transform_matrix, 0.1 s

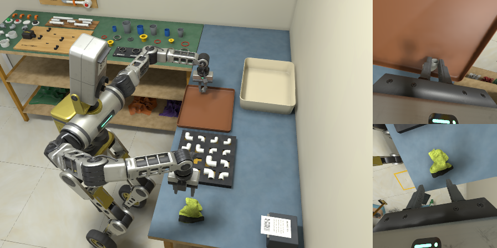R 533 -110 184, 0 0 -100, 97 26 0, 55. L 285 624 41, -1 0 -100, -94 -33 0, 17. Base. Camera 855 -704 1292, -31 61 -73, 90 44 -2
right matrix: -0.257 0.966 -0.001 0.533 0.966 0.257 0.002 -0.110 0.003 0.000 -1.000 0.184; gripper: 0.055
left matrix: 0.329 -0.944 -0.005 0.285 -0.944 -0.329 0.001 0.624 -0.002 0.005 -1.000 0.041; gripper: 0.017
base: 0.000 0.000 0.000

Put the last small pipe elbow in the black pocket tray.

right matrix: -0.257 0.966 -0.001 0.533 0.966 0.257 0.003 -0.110 0.003 0.000 -1.000 0.184
left matrix: 0.329 -0.944 -0.005 0.290 -0.944 -0.329 0.001 0.612 -0.002 0.005 -1.000 0.074; gripper: 0.000
